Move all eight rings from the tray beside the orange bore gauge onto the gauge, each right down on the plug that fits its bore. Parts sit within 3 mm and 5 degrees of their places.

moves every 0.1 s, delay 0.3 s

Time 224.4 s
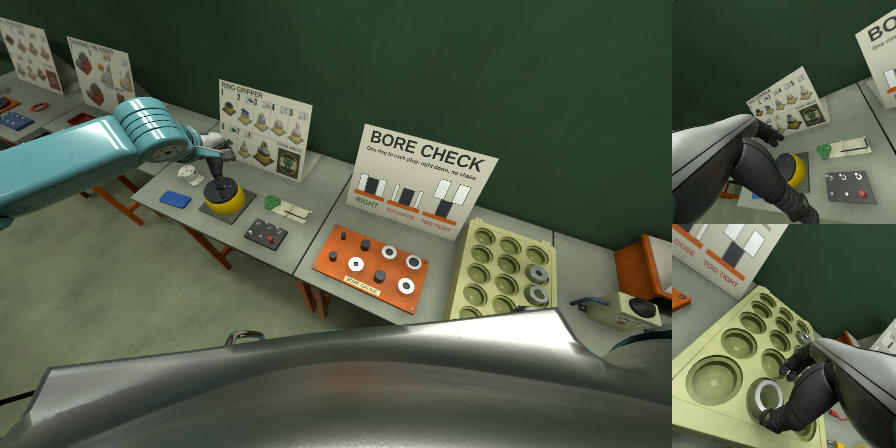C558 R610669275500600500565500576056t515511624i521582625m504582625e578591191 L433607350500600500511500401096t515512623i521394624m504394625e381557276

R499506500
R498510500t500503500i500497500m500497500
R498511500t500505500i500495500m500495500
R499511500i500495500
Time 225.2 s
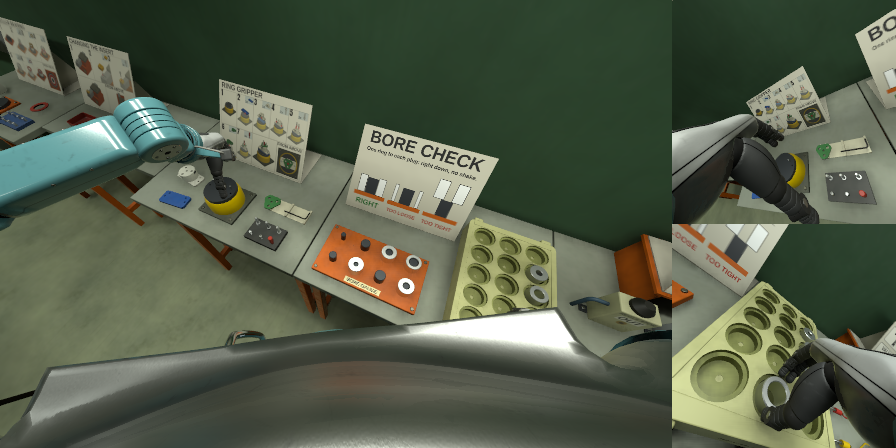C558 R609674275500600500565500576048t515515624i521577625m504578625e576594193 L433607350500600500511500401096t515512623i521394624m504394625e381557276

Rt501525495i500487497m501494498
Rt503539489i499479494m501490497
Rt504541487i499476493m501488497
R500497500t504541486i499474492m500486496
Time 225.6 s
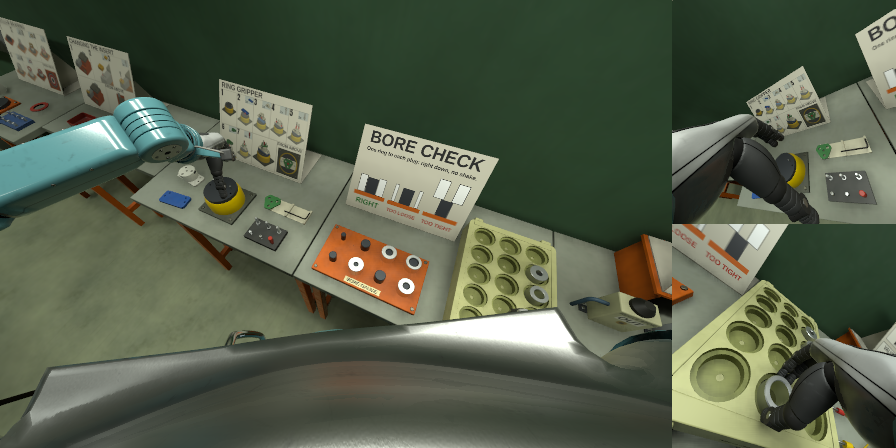C558 R609675275500600500565500576045t515514624i521574625m504574625e576594194 L433607350500600500511500401096t515512623i521394624m504394625e381557276

R500493500
R500486500
R500477500m501485496
R492472507500497500500
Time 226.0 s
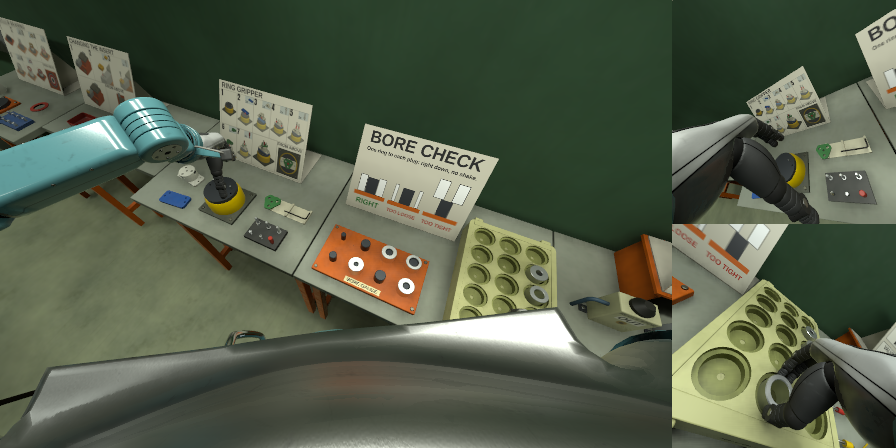C558 R609674275500600500565500576042t515517624i522574625m504575625e576594193 L433607350500600500511500401096t515512623i521394624m504394625e381557276

R479473517500492500500e511495499
R466481527500487500500e514501507
R459490533500484500500e512509515
R456497536500483500500e508515522
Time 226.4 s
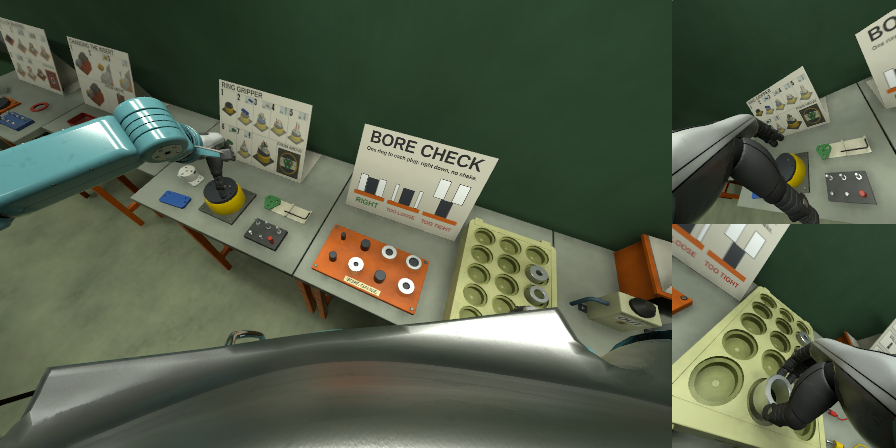C558 R607665277500600500562500578042t515517624i522574625m504575625e579591191 L433607350500600500511500401096t515512623i521394624m504394625e381557276

R455499536500483500500e506517526
R454499535500483500500e506517529
R454499535500482501500
R455499536500482501500
